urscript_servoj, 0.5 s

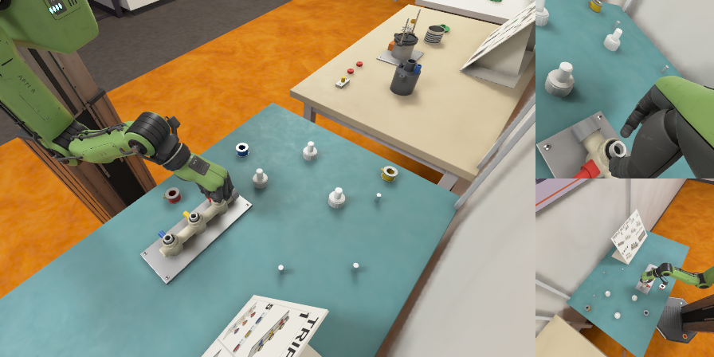R joints 0 -2 116 -79 -4, 473 -140 74, 1 0 -100, 100 5 1, 14, tips 14 26 124, 15 68 125, 6 41 70, -10 40 64. Torso joints 814. Base. Camera 741 -488 641, -22 59 -77, 95 31 -4
servoj([0.0039, -0.0394, 2.0220, -1.3753, -0.0680])
rq_move(219)
set_thumb([0.014, 0.026, 0.124])
set_index([0.015, 0.068, 0.125])
set_middle([0.006, 0.041, 0.070])
set_ring([-0.010, 0.040, 0.064])
set_torso([0.814])
set_base([0.000, 0.000, 0.0000])

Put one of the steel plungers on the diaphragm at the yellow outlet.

servoj([-0.0386, -0.0412, 2.1090, -1.4276, -0.0670])
rq_move(214)
set_thumb([0.015, 0.025, 0.125])
set_middle([0.006, 0.042, 0.072])
set_ring([-0.010, 0.040, 0.066])
set_base([0.000, 0.000, 0.0005])
